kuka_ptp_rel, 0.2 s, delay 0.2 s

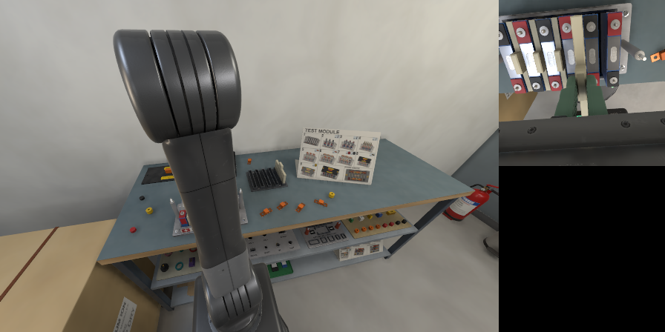R joints -14 15 99 0 66 14, 435 28 225, 1 0 -100, 1 -100 0, 11. Torso joints 530. Base. Head -11 38. Camera -85 -16 684, 77 -15 -62, -19 -98 0

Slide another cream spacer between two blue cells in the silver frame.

PTP_REL {A1 -0.03, A2 1.68, A3 1.69, A4 0.00, A5 -3.36, A6 0.03}
GRIP(7.2)
